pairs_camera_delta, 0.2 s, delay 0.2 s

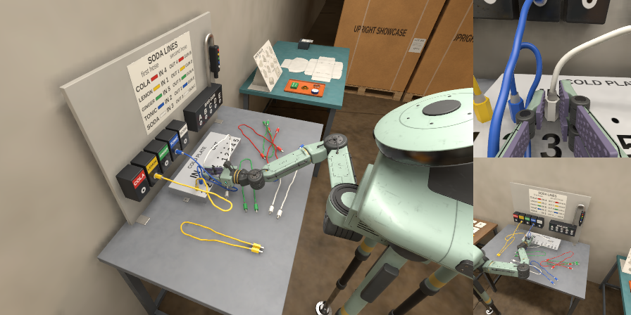R -140 71 1184, -91 -9 40, 36 -65 67, 16. Base. Camera 915, -1 -75 -66

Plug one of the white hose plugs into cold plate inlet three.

position x=+0 y=+2 z=+1 rotation rx=+0.0 ry=-1.0 rz=+1.1 grip=-16
